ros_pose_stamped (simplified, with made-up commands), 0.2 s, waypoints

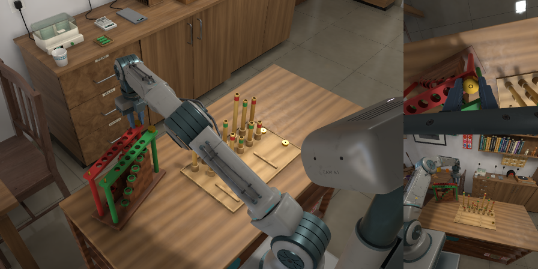R 732 -58 235, 0 0 -100, -14 -99 0, 24. Base. Camera -96 516 1119, 49 -53 -69, -74 -68 0
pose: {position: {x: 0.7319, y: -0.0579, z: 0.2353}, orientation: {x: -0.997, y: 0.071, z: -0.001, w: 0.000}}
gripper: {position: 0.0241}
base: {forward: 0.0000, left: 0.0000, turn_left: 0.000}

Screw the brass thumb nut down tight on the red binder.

pose: {position: {x: 0.7304, y: -0.0595, z: 0.2322}, orientation: {x: -0.991, y: 0.131, z: 0.005, w: 0.000}}
gripper: {position: 0.0000}
